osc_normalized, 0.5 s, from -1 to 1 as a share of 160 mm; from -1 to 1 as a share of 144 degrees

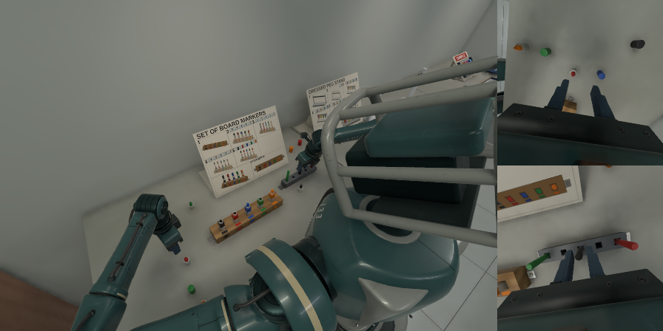R 457 -267 77, 27 1 -96, 2 -100 0, 24. L 380 361 142, 0 0 -100, 98 21 0, 42. Base. Camera -17 331 811, 59 -38 -71, -54 -84 0

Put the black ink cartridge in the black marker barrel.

[0.007, 0.002, 0.111, 0.001, 0.005, 0.000, 0.55, 0.000, 0.000, 0.000, 0.000, 0.000, 0.000, 0.23, 0.000, 0.000, 0.000]
